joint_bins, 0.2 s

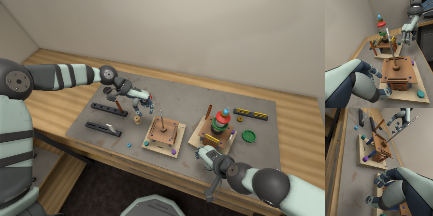R joints 130 56 45 139 35 13 -61, 389 -144 93, 0 0 -100, 71 71 0, 32, tips 13 17 105, 20 62 105, 5 62 105, -8 34 55. L joints 132 13 -3 90 -49 -38 -24, 493 118 157, -39 -24 -89, -57 82 3, 18, tips 13 -18 104, 13 -60 105, 5 -36 61, -8 -33 55. Torso joints 680. Base. Camera 220 -87 675, 50 23 -83, 32 -94 -7

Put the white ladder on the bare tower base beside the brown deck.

128 128 128 128 128 128 128 101 128 128 128 128 128 128 128 128 128 128 128 128 152 126 108 163 138 156 118 63 128 128 128 128 128 128 128 128 128 128 128 128 128 128 128 128
